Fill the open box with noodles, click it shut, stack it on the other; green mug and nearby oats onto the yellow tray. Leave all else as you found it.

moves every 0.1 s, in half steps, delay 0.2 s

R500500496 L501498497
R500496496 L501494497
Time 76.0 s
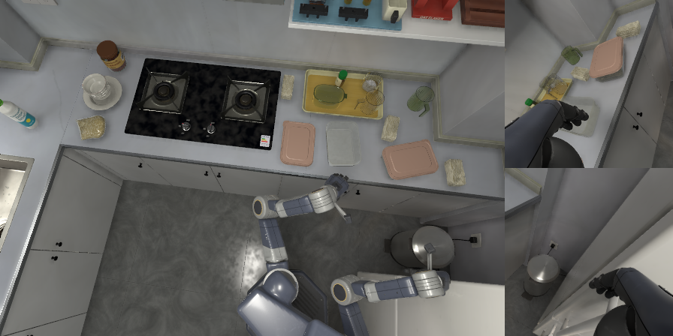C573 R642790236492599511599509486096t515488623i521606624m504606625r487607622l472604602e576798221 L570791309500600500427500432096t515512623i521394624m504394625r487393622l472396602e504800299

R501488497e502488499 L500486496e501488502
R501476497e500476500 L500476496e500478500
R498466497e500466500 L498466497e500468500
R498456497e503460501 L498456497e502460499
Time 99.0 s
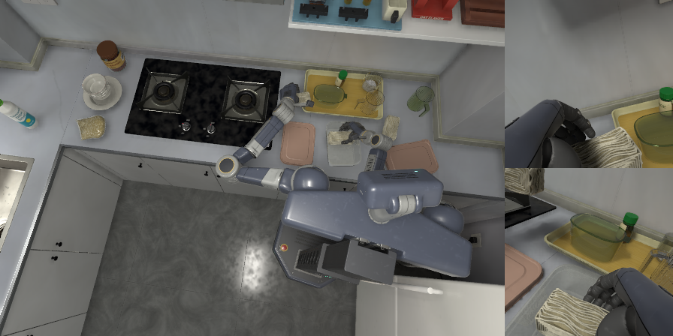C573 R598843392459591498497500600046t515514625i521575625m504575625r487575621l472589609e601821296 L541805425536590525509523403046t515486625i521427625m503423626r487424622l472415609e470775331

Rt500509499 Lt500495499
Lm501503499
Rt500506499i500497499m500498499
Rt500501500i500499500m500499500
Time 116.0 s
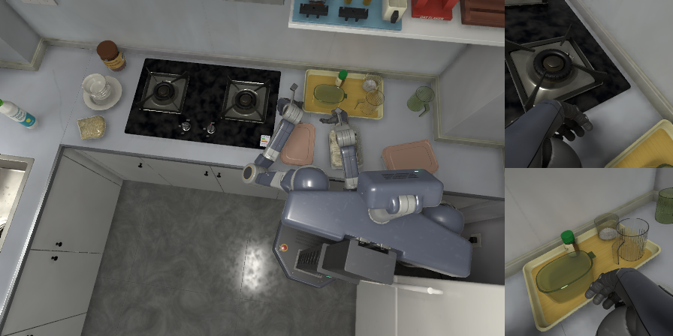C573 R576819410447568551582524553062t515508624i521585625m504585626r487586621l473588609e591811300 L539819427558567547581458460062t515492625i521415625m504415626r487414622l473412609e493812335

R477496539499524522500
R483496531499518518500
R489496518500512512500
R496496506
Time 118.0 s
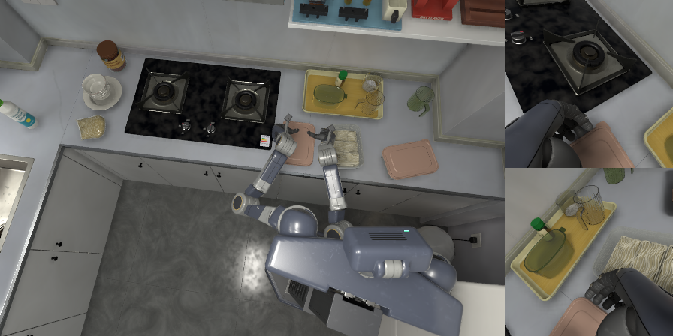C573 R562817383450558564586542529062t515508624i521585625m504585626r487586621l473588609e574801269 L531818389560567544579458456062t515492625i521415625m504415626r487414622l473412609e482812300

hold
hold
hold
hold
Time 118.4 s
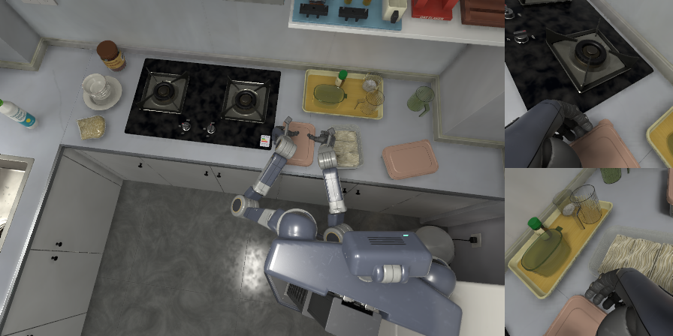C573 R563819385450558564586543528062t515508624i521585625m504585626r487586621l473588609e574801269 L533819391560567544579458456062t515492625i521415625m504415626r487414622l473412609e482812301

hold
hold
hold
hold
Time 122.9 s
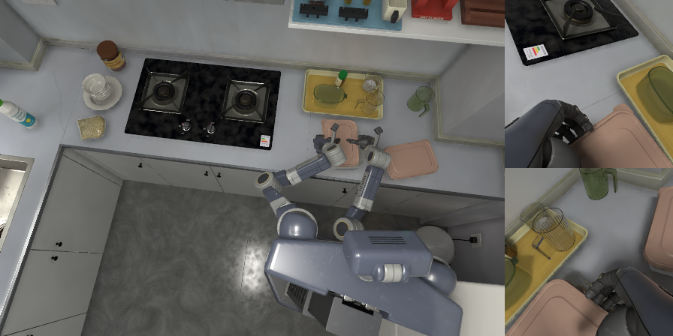C573 R610822379443564551582545534062t515509624i521585625m504587625r488585621l473585610e586807277 L582822380558567546581453465062t515492625i521415625m504413625r487415621l472412609e510809324

Rm501488499 L522498492r501500500
R492498496
R490498498500498502500m500488499r499500500 L508498496m500512499
R490498498
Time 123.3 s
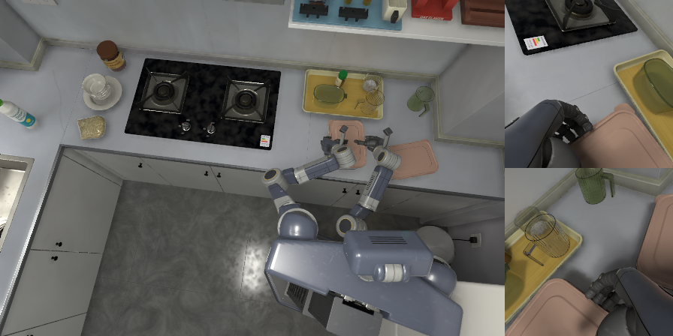C573 R615823378442564550582546535062t515509624i521585625m505586625r488585621l473585610e588808278 L586822379557567547582453467062t515492625i521415625m505414625r488414622l472412609e513809326

hold
R488506502494496502500r500501500 L508508498494500496500m500512498
R488516504488496500500 L508518500490500494500
R488518504490496500500m499487498e500486512 L508522500490500496500m500513498
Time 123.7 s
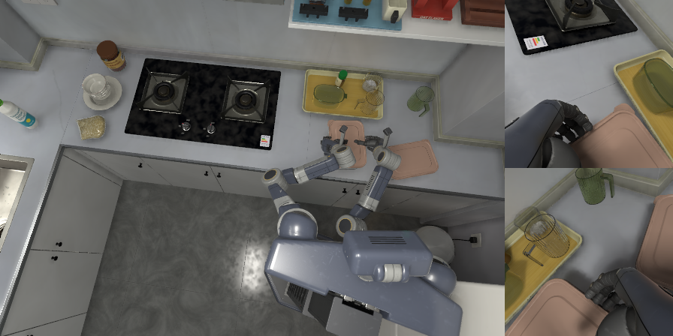C573 R615824379442566548582546534062t515509624i521585625m505587626r487586621l473585610e588807279 L586824379558568545582452469062t515492625i521415625m504414625r488414622l472412609e514809326

R488516502 L508518498
R490514498 L508514496498502496500
R490514496 L510512496m499512498
R488508498 L510508496
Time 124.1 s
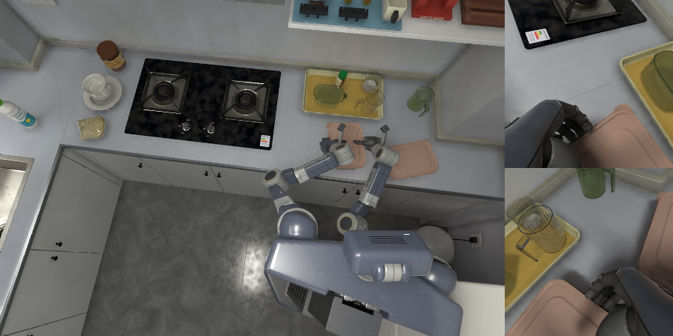C573 R615828379443568546582547533062t515509624i521585625m503586625r487586621l473585610e589806280 L586828379558570543582450471062t515492625i521415625m504415625r488414622l472412609e514810325

hold
hold
R500502496504498506500t500504500i500496500m501492499r500496500l499503499 L498498496506502498500t500498499i500504500m501507499r500503500l500503500
R510500496510498506500t500507500m501496500r500494500l499497499 L488496494512502500500t500496500m501502500r500504500l500504500
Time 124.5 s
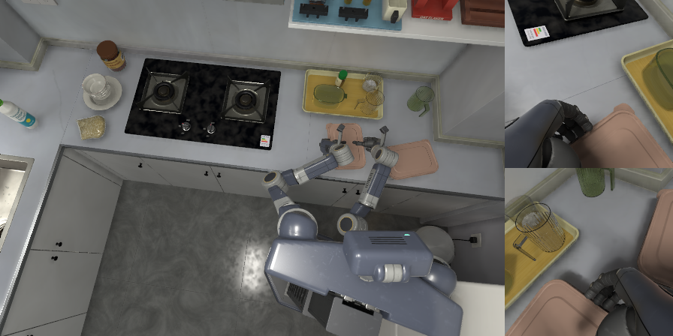C573 R615829379443568546582546533061t515509624i521585625m503585625r487586621l473585610e589807279 L586829379558569543582450471061t515491625i521415625m503415625r488415622l472413609e514810324

R512490498510498504500t500508500i500496500m500499500 L488488498510502500500t500498500i500501500r500506500l500505500
R506478500506500502500t500508500i500496500m500499500r500499500l500500499 L494478502506500500500t500491500i500505500m500501501r500501500l500501500e492492506
R496474502504500502500t500498500i500499500m500500501l500502499 L504474504506500500500t500491499i500505500m500503500e502486516
R486476504i500501500 L516478502506500500500t500498500i500502500m500501500e512488516
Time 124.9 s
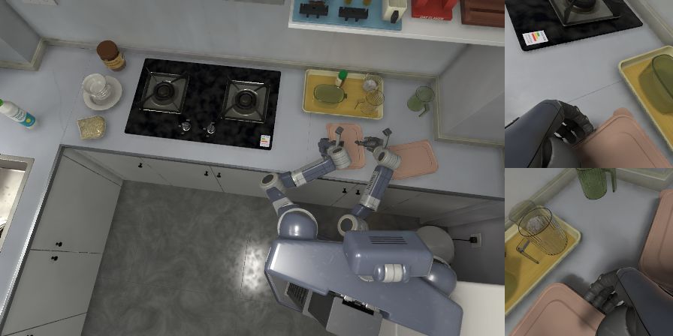C573 R616826380441564549581546537048t515518624i521580625m504581625r487581621l473583610e589808279 L584826380558566547581452467050t515485624i521420625m504418625r488419622l472417610e511811323

R478488502 L526488500506500500500t500505500i500497500e518492512
R474502498 L528502496506500500500e516498506
R482514496 L518514496506500500500
R494522496 L508522496
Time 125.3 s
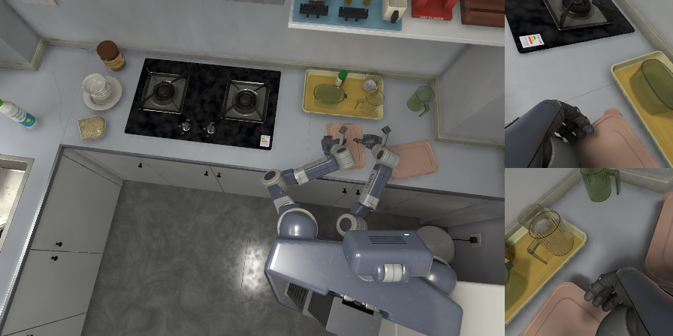C573 R612824381441563549580547537053t515513624i521581625m504581626r487581621l473584609e588807278 L588824380558565549581454465052t515486624i521419625m504419625r488418622l472416610e514809325

R500524498 L502526496
R498530498 L502528498
R498538500l496502500 L504536500r498499500
R496544502r499502501l494503500 L506540502r498497500l496497500
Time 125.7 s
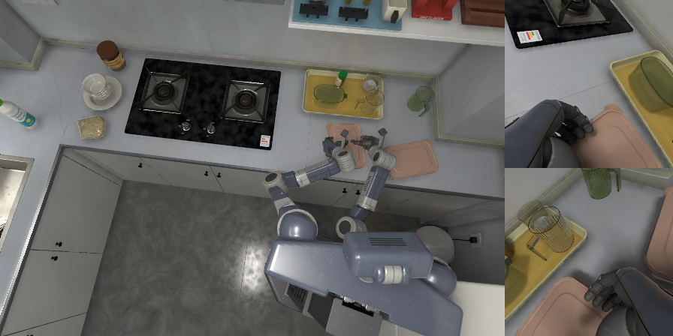C573 R612827380442564550581545537053t515513624i521581625m504581626r489580621l477581609e588808277 L589827379558564551582455464054t515487624i521419625m504419625r490421621l476419609e514811324

Rr498504501 L508538502r496495501l494495499
R494540504r498506501 Lr495493501
Rr497507501l489506501 Lr494492502l492493499
Rr496508502l488507501 L510532502r493490502l494496500
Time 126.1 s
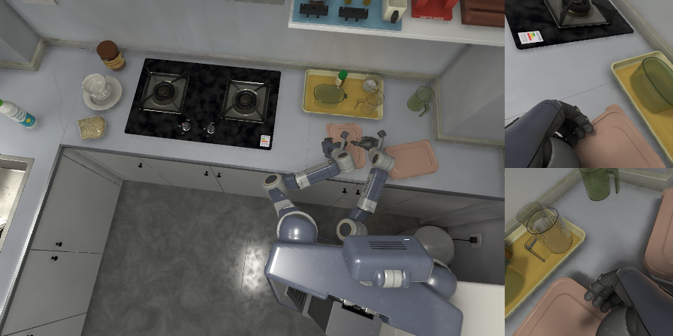C573 R612828380443564551582543537053t515513624i521581625m504581626r491577621l480579608e589809276 L588829379556564552583457464054t515488624i521419625m504419625r492426619l473416609e514812323

R492534504t500496500i500504500m500504499r494512501l486513500 L512528500t500504500i500496500m500496500r495484503l500497500
R492520504t500495500r494514501 L514512500t500505500r494481503l503500501e498500500
R494504504r494516501l486516497 L514496500r493479503
R498492500r494514500l487514496 L510482500r492480501l501500501
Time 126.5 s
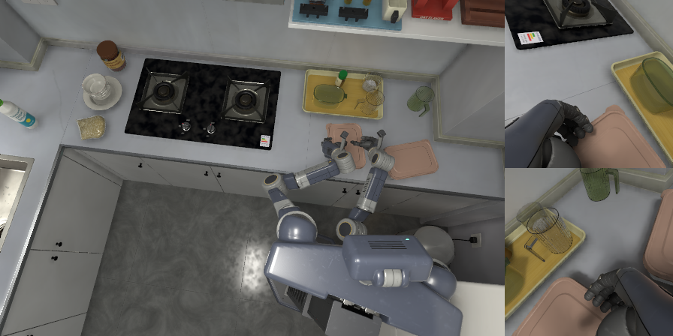C573 R611827380443565550582544537060t515509624i521585625m504585625r488583621l477584610e588809277 L589828379557564551582456464061t515491624i521415625m504415625r491421621l472413609e514811324

R504482496i500501500l488513496 L504474496500500496500i500499500r490481500l500499500
R514486486502500504500r497509500l491508497 L492480484506500496500r492485499
R522490474t500498500r498505500l503496502 L480490472510500498500r494492499
R528498468506500502500t500499500r501497500l507493502e502512486 L471500464512500500500r500501500l500499500
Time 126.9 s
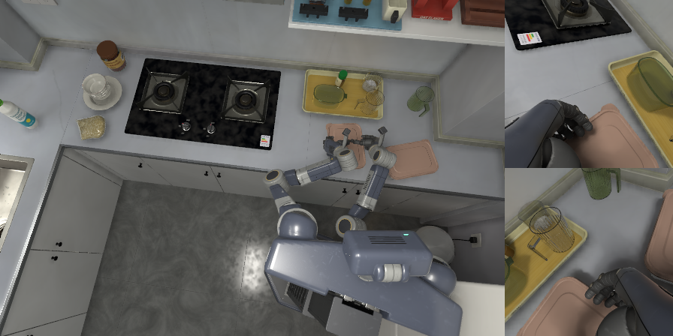C573 R613824379441564550581546537062t515508624i521586625m504585625r483595622l465597606e588808277 L589824378558563552581455463062t515492624i521414625m504415625r481402621l473415610e515810325

R528504472r504492500l507493503 L472506466512500500500r506510501l500499500e479538450
R520520480504500500500r504492500l503496501 L482518478508500500500r507511500e495546442
R510532490r503495500 L494532490504500500500r505508500l499498499e503540446
R502544496 L500546496
